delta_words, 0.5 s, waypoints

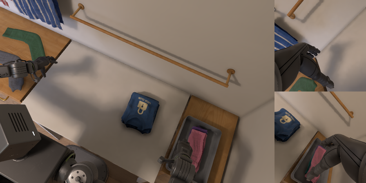R 247 924 148, 0 100 -1, 44 0 90, 81, tips 12 -10 103, 18 87 105, 3 89 106, -11 90 102, -23 86 87. L -403 1007 595, 9 98 16, -51 18 -84, 81, tips 12 9 104, 18 -89 104, 4 -89 105, -11 -89 102, -23 -87 86. Base. Camera 1999, 7 90 43, 100 -8 0

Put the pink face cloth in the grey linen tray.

R left 15 up 7 away 2 tipaway 1 close 1t500500500i500502499m500500500r500500500l499502499 L left 4 up 1 away 2 tipaway 0t500501500i500499500m500499500r500499500l500499500 B500500500
